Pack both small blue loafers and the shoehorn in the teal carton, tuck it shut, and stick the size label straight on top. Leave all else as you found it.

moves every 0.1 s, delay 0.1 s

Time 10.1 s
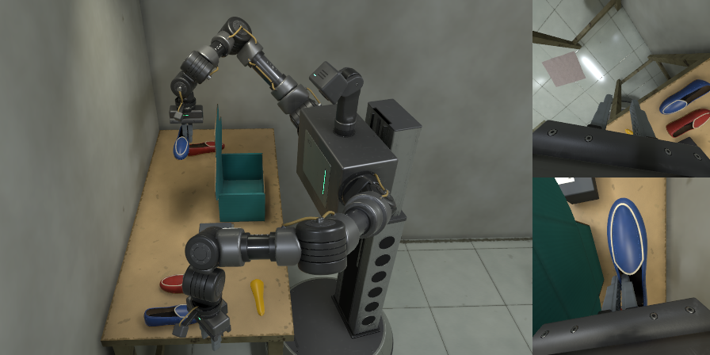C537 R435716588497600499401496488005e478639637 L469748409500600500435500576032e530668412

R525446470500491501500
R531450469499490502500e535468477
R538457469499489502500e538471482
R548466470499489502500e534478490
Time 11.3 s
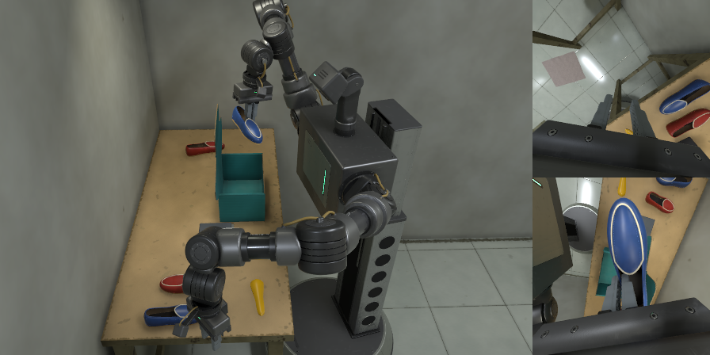C537 R495685557489599495415488449005e504621626 L470748409500600500435500576032e530668412

R528501493499497499500e495501493
R514501496e494502496
R505500499e496502498
hold
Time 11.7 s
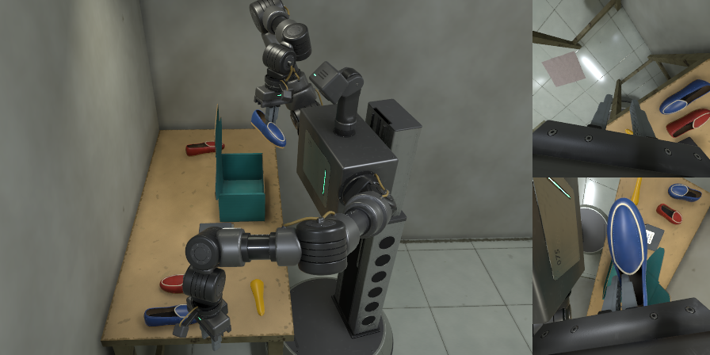C537 R505686554489599495417488446005e502621624 L470748409500600500435500576032e530668412

hold
hold
B498500497
B494500486
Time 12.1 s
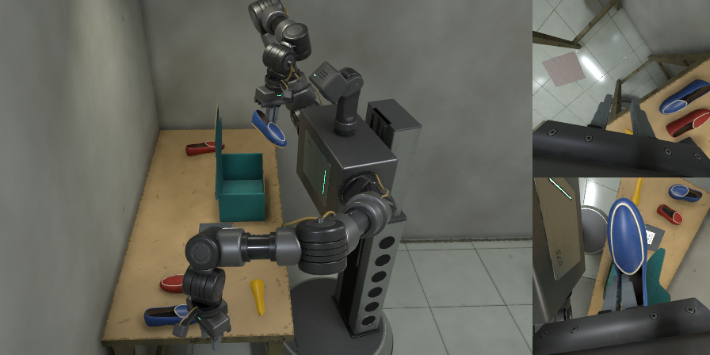C537 R505685554490599494416488446005e502621624 L469748409500600500435500576032e530669412

B488500470
L500498502 B482501453
B477501441
R502499503 L500498503 B474502433
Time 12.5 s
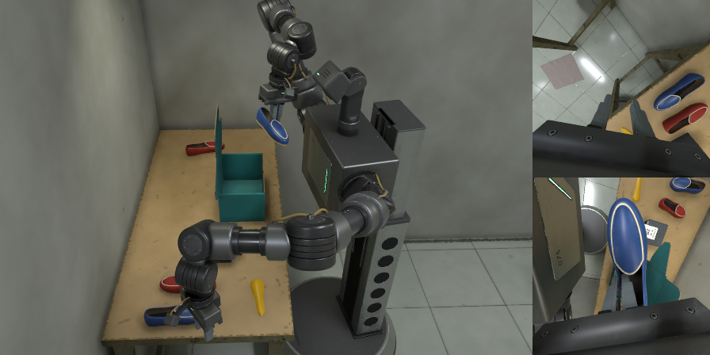C537 R511686562489599496411488455005e518621634 L461749421500600500443500582032e520668420

B472502428
R501500500 L500500501 B472502428
B472502431
B475502437
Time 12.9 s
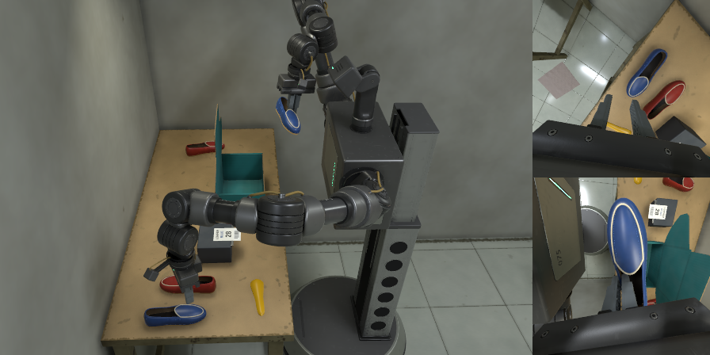C537 R526686578488599498404488474005e548621646 L447748450500600500461500592032e504668437

B479501448
L500500499 B484501462
L499501497 B490501477
R498500498
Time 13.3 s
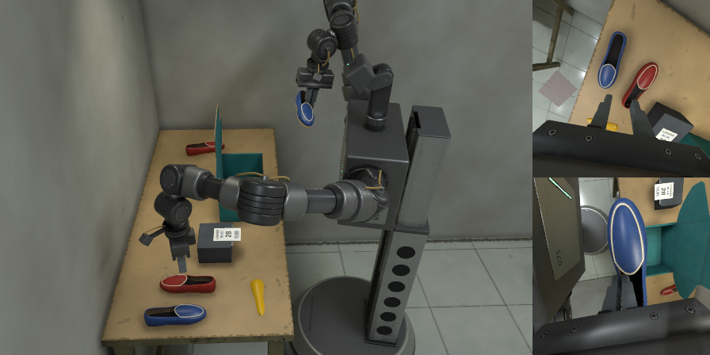C537 R539686586488599499401488488005e567621650 L443748471500600500474500597032e498668447

L500502497
R498500499
L500500500
hold
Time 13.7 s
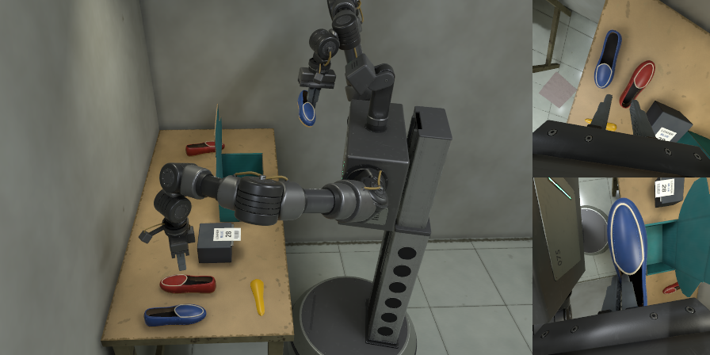C537 R538686586488599500401488489005e567621650 L442749471500600500475500597032e498669447

hold
hold
hold
R493506501 L496506496 B500500500
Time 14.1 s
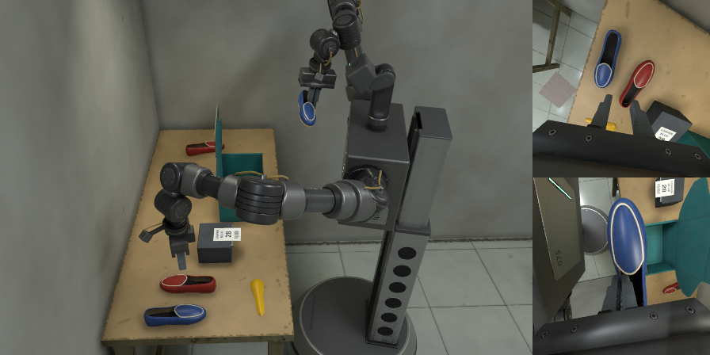C537 R539686586488599500401488489005e567621650 L442748471500600500475500597032e498669447

R485514503 L492512492500501500500
R473526506 L486522487
R463535508 L481529483500501500500
R456542509 L479533480500502500500
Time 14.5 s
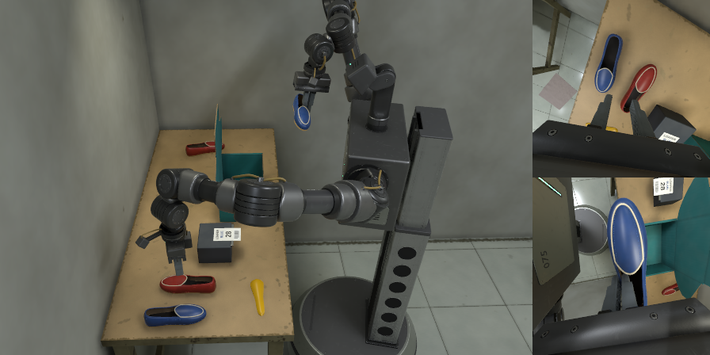C537 R531693587488599500401488489005e557625651 L439755467500600500476500597032e495674448

R453545510 L480532480
R453546510e462522499 L484525484
R452546511 L489516489500501501500
R452546511 L495507495
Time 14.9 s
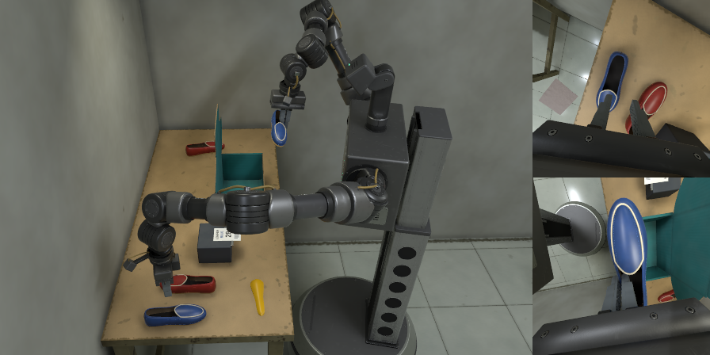C537 R512712591489599500401489489005e541634651 L431766460500600500478500597032e490682451

R452546511
R452546510 L500500500
R452545510
R455544509
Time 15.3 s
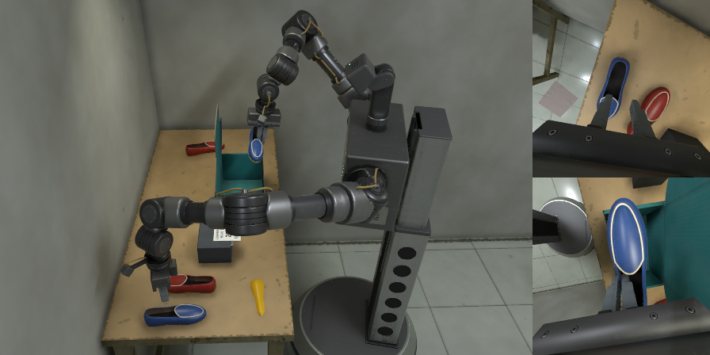C537 R492731595489599500401489489005e526648649 L430768459500600500478500598032e490682451

R458540509e476527494
R468530507
R478520505
R489509502
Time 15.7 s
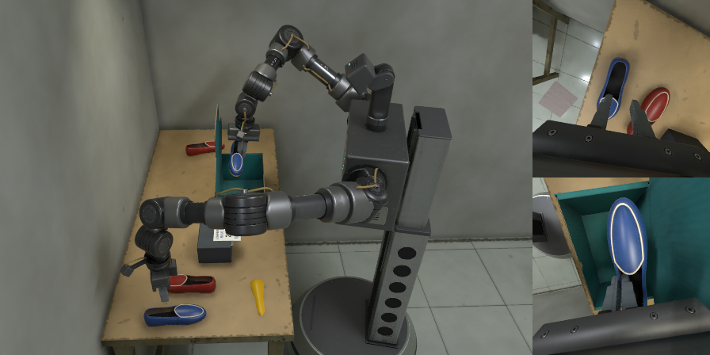C537 R477746599489599500401489489005e518657647 L430768459500600500478500598032e490682451

hold
hold
hold
hold
R500508500 L500508500
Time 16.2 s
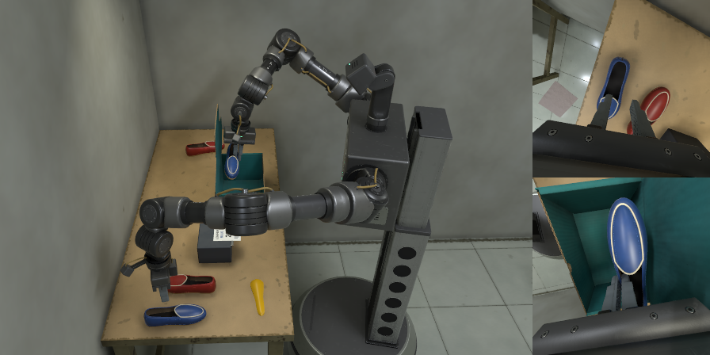C537 R475748599488599500401488489005e517658647 L430768459500600500478500598032e490682451

R500518500 L500516500
R500532500 L500525500e496520497
R500541500 L500529499500499500500e496524496
R500547500 L500530499
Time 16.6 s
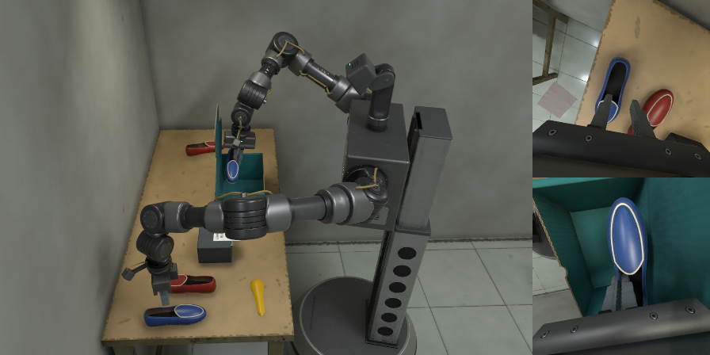C537 R475757599488599500401488489005e513665647 L430775459500600500478500598032e489689450

R500547500 L500527500
R501543500 L501523501e497520499
R501536500 L501518501500500500468
R501528500 L500511500
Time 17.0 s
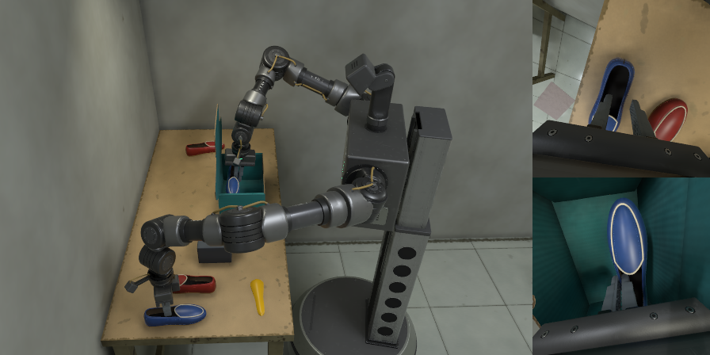C537 R475776599488599500401488489005e508677646 L430786459500600500477500597032e488697449

R500522500
R500517501
R501514500500500500518
R501508500
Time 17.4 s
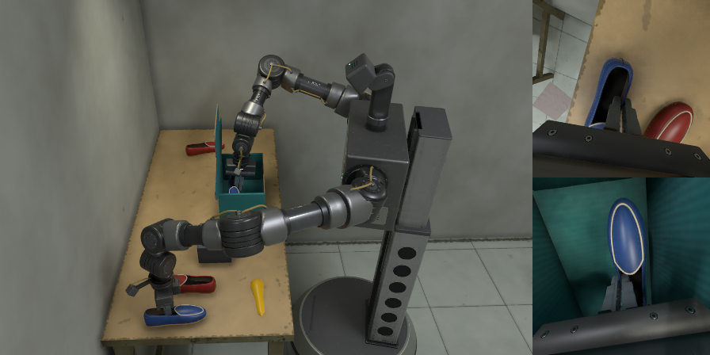C537 R475785599488599500401488489005e506683646 L430788459500600500477500597005e488697449

R500503500
hold
hold
hold
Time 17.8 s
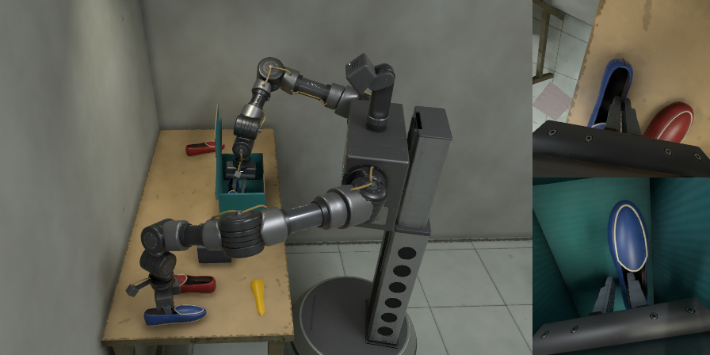C537 R475787599488599500401488489023e505684646 L430788459500600500477500597004e488697449

R500490500 L500490500
R500478500 L501479500500501500500
R500464500 L505467504500507500500
R502455500e513466502 L510460508500514500500
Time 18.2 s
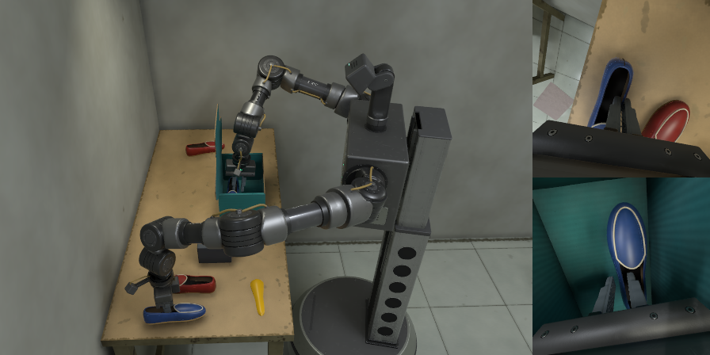C537 R475781599488599500401488489023e507678647 L430783459500600500479500598004e489693448

R501449501e516462502 L517461515500526499500
R501447501500501500500 L524467521501538499500
R502446505499502500500 L528473525501545498500e512473493
R506447511499503499508 L529476525501545498500e511474496
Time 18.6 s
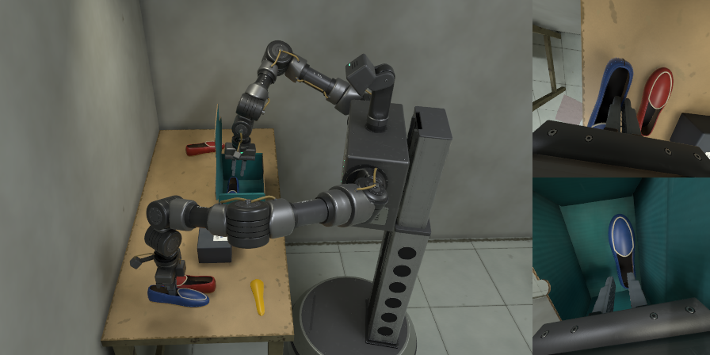C537 R475760599488599499401488490023e514663648 L438768466500600501521499598004e494682444

R511449524497506497500 L531477527501546498500e511476497
R517452536495510496500 L533478528501547499500e511479496
R520454543495512495500 L535477529501546499500e511480497
R521453545495512494500 L537477530501546499500e510480499
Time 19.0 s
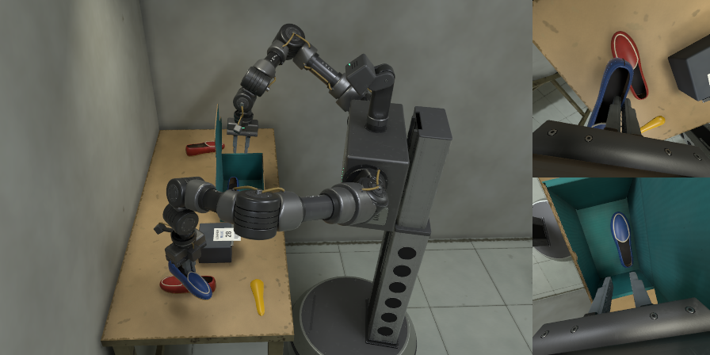C537 R480739610491600495400491501031e527653662 L450759477502600501577498564004e499673443

R520452543495512494500 L538478530501547498500e509480502
R520452542496512494500e541479523 L540479531502547498500e509480504
R519456540496511494500e539477513 L541479534503546498500e508481506
R517460537497510495500e534479508 L543480536503547499500e506481508
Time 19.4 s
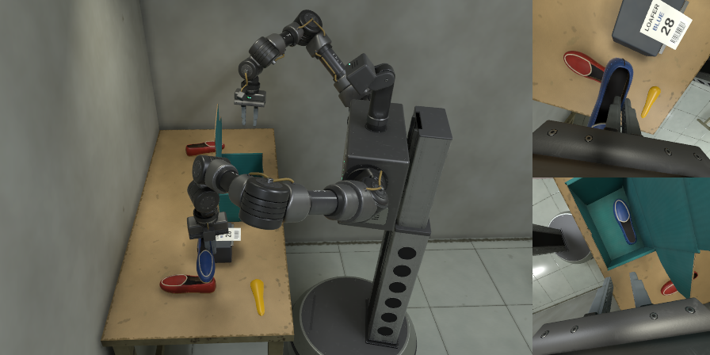C537 R488720628498599490402500518031e544645672 L466750489504600500600496503004e502665444

R513469529498508496500e524485504 L544481538503547499500e504480513
R509480519499505497500e516489499 L544483540503546498500e501480518
R504490510499503498500e508493497 L542486544503545498500e498481524
L540488547503546498500e495482531
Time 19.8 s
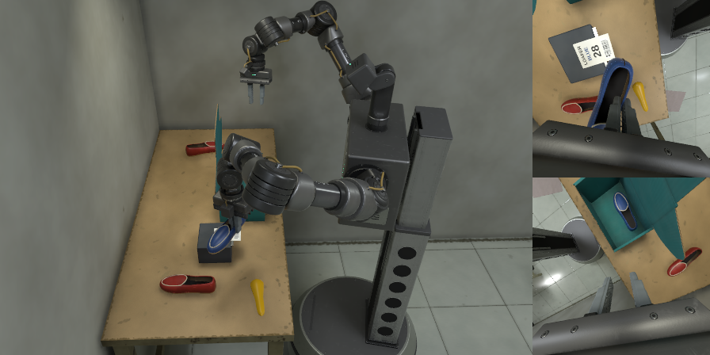C537 R493708638502599486404506527031e552640673 L484743505506600500580495441004e503656451

L536491550503546498500e492484538
L531494554504546498500e490486544
L524497557504546498500e488490550
L516500559505546498500e488494554
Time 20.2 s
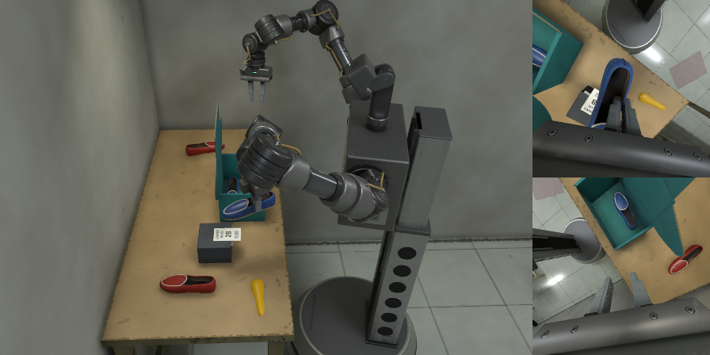C537 R493708639502599486404506528031e552640673 L498739526508600500526498404004e499650469

L507503561505546499500e488498557
L499505560505545499500e490501558
L492507560506545499500e493504558
L486509560506545499500e496506557
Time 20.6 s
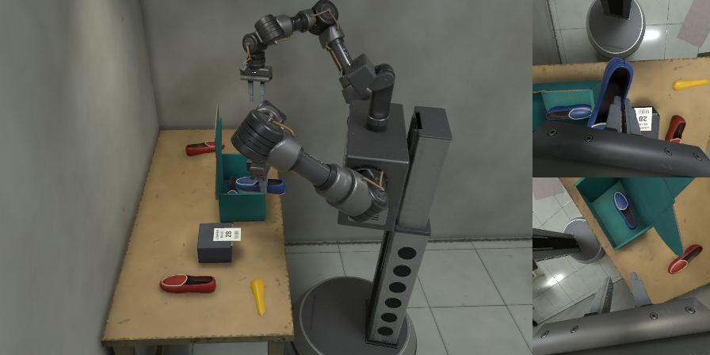C537 R493708639502599486404506528031e552640673 L500741550510600499462503408004e495650493

L480510560506546499500e500508559
L475510560506546499500e504509559
L473510556506544499500e507510556
L474508551506540500500e509510552
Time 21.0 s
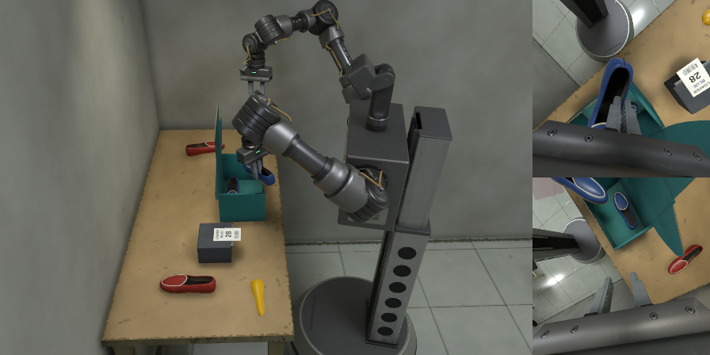C537 R493708639502599486404506528031e552640673 L492745573512599500414510451004e497653517

L479506538505530500500e509509540
L485504527504521500500
L491503513502510500500
L496501505
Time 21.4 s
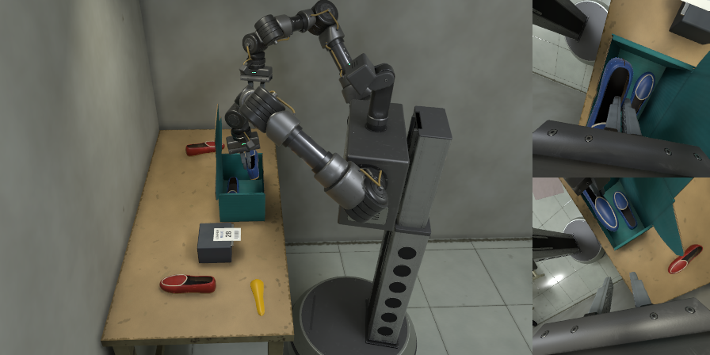C537 R493708639502599486404506528031e552640673 L484747587512599500401512488004e500656529

hold
L500499500501500500500
hold
hold
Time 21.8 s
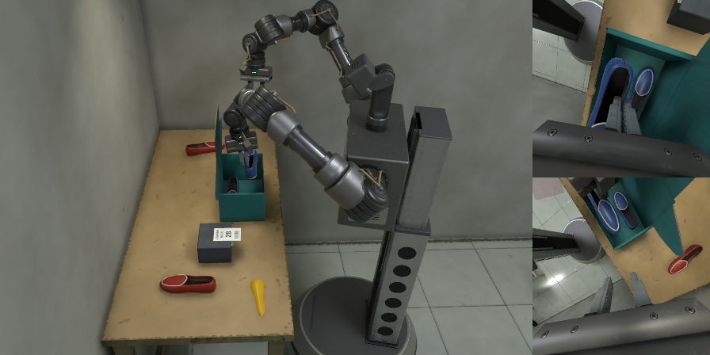C537 R493708639502599486404506528031e552640673 L484748588512599501401512489004e499656529

L501508499
L502519499
L502532500
L501541500
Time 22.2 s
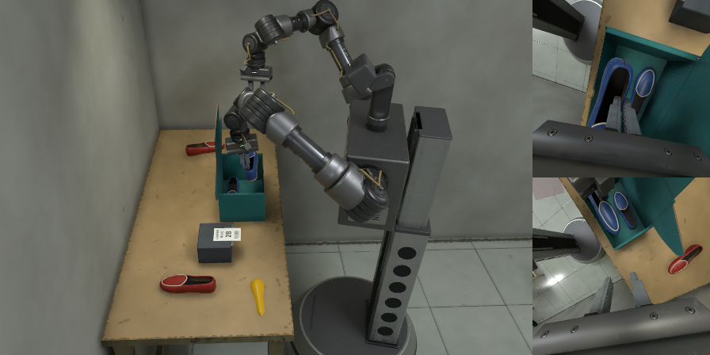C537 R493708639502599486404506528031e552640673 L484753588512599501401512489004e497660530

L501548500
L500548500
L500543500
L501536500e490529505
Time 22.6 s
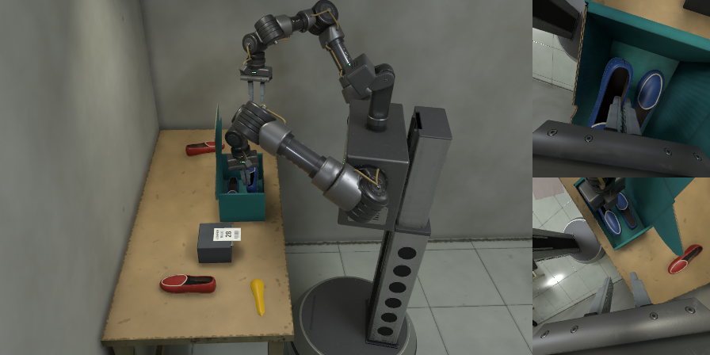C537 R493708639502599486404506528031e552640673 L484772588513599501401513489004e492673533

L501528500e491526503
L500522500e494520502
L499517499e496515502
L500514499500500500518e496514501
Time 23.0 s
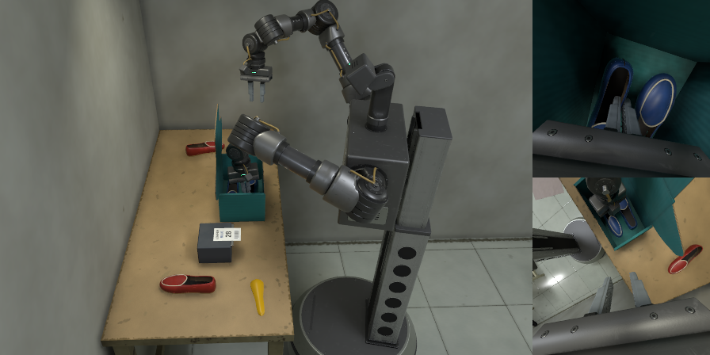C537 R493708639502599486404506528031e552640673 L484784588512599501401512489004e489682534

L500508500e497509500
Le499504500
hold
hold
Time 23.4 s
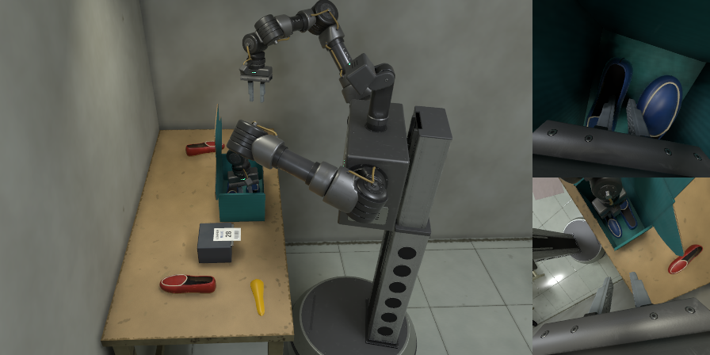C537 R493708639502599486404506528031e552640673 L484787588512599501401512489022e488685534

hold
hold
L500490500
L500479500
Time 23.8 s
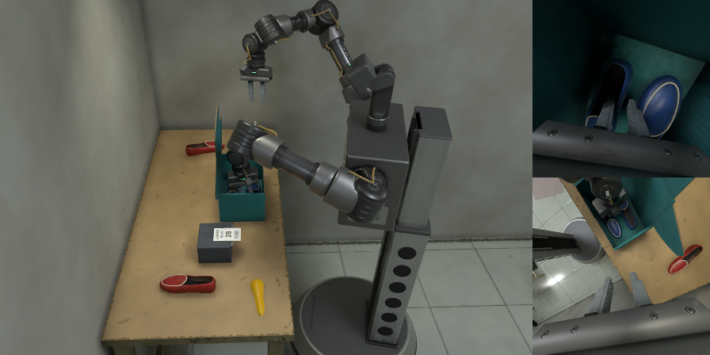C537 R493708639502599486404506528031e552640673 L484785588512599501401512489022e488684534

L500466500
L501457500
L501450499
L501449497
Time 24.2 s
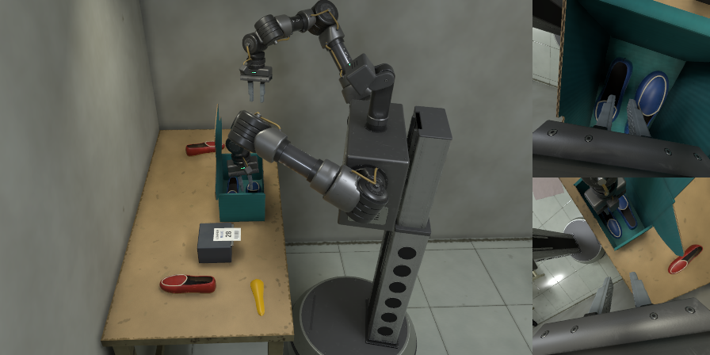C537 R493708639502599486404506528031e552640673 L484769588512599501401512489022e491672531

L503450490
L505455480499499501528
L509468462
L512482445499498502500
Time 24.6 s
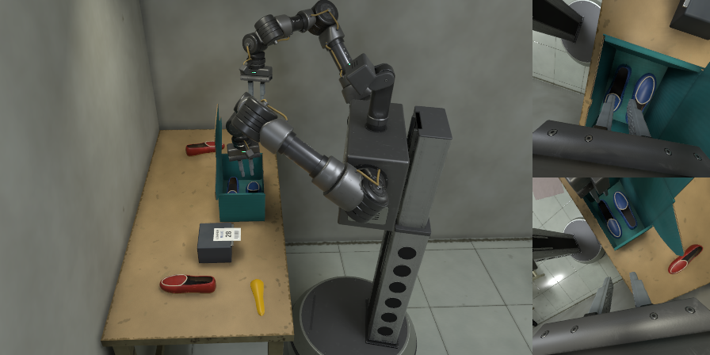C537 R493708639502599486404506528031e552640673 L487751580511599500401511488036e494659520

L512491435500497502500
L509494434500497502500e498487438
L506497433499498501500e502489439
L504499434499498501500
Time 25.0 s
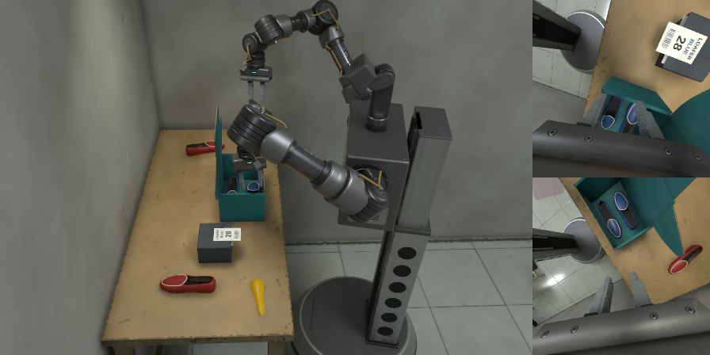C537 R493708638502599486404506528031e552640673 L490748553507600501402507484050e493653494

L501500434499498502500
L498501433499497502500
L496502433499497502500e514502439
L495502434499497502500e518504440
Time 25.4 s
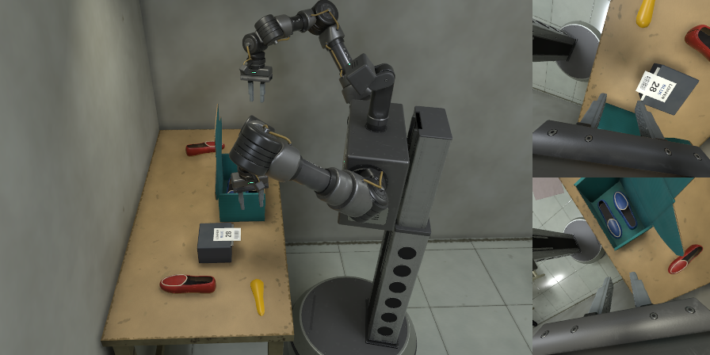C537 R493708639502599486404506528031e552640673 L490748526505600501402505481050e497653469

L494501434500498502500e522507439
L493500435500498502500e525511441
L492500439499498502500e526512447
L493500445499498502500e525513455
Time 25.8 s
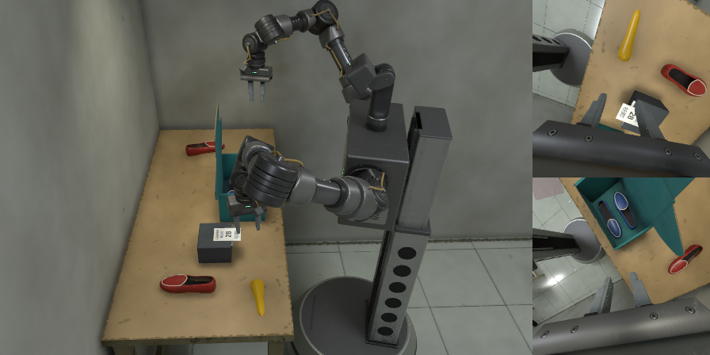C537 R493708639502599486404506528031e552640673 L488748499501600501403502478050e507658444

L494499458499498501500
L496499472
L498500486
L499500495
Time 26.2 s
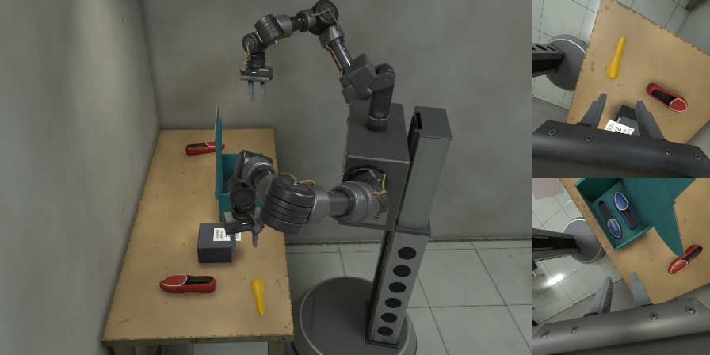C537 R493708638502599486404506528031e552640673 L486748486501600501403501476050e514661433

L499499500499500501500
hold
L500500500
hold
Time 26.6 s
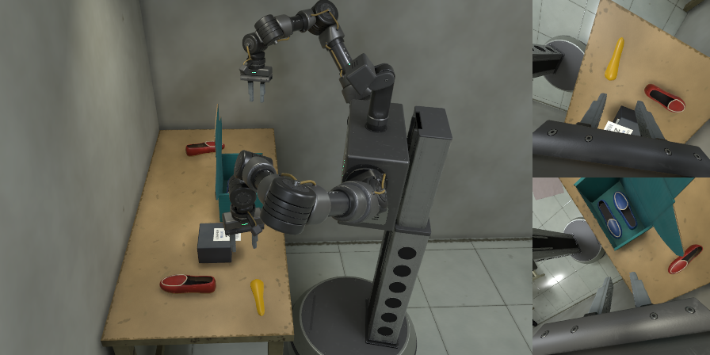C537 R493708639502599486404506528031e552640673 L486748486500600500403500476050e514661434

R500499500 L500499500
R500496500e500495499 L500496500e501495500
R500491500e500490499 L500491500e500490500
R500486500e499486500 L501486500e500486500
R501482500e499482500 L501482500e500482500
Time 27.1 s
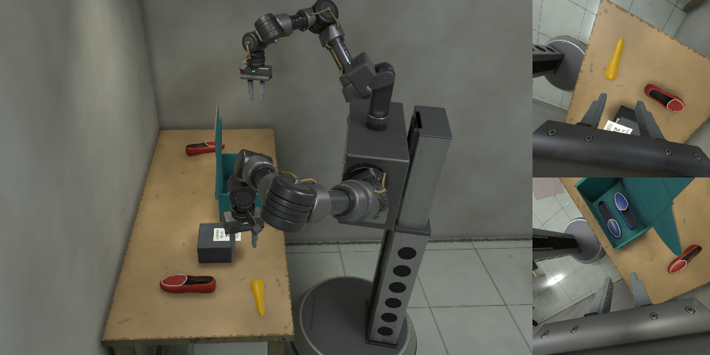C537 R493705639502599486404506528031e552636672 L486746486500600500403500476050e514658434

R500478500e500479499 L500478500e500479500
R500474500e501476498 L500474500e501476500
R500472500e501475497 L500472500e502475500
R501475500e500476498 L500475500e501477500
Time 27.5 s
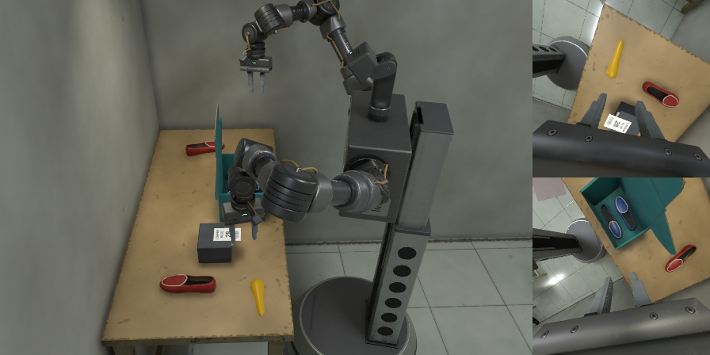C537 R493696639502599486404506528031e552626672 L486736486500600500403500476050e514648434

R501478500e500478500 L500479500e500479500
R500479500e500479500 L500479500e499479500
R499479500e499479500 L500478501e500478500
R500479500e499479500 L500479501e500479500
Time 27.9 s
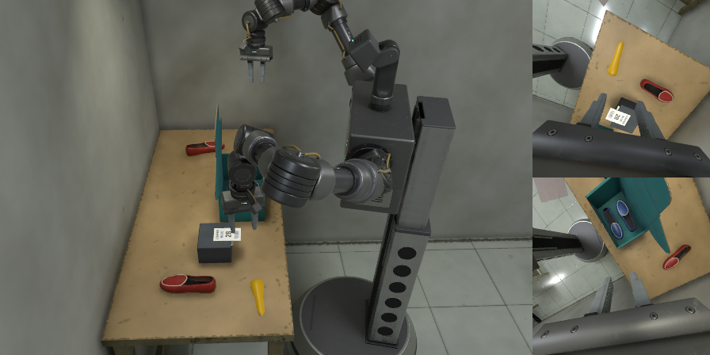C537 R493686639502599486404506528031e552617672 L486726486500600500403500476050e514639434

R500478500e500479499 L500479500e500479500
R501479500e500479500 L500479500e500479500
R500480500e500479500 L500479500e500479500
R500480501e499479501 L500480500e500480500
